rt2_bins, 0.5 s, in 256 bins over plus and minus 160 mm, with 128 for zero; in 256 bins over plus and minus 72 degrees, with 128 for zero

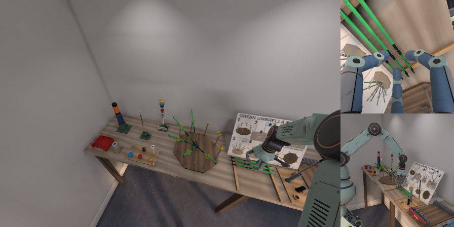R 466 -178 77, -4 -1 -100, -44 90 1, 34, tips 0 -25 147, 22 13 146, -22 12 147. Base. Camera 54 230 740, 72 18 -67, 24 -97 0

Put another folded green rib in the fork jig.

0 129 116 109 129 125 133 193 128 128 128 128 128 128 128 128 128 128 128 128
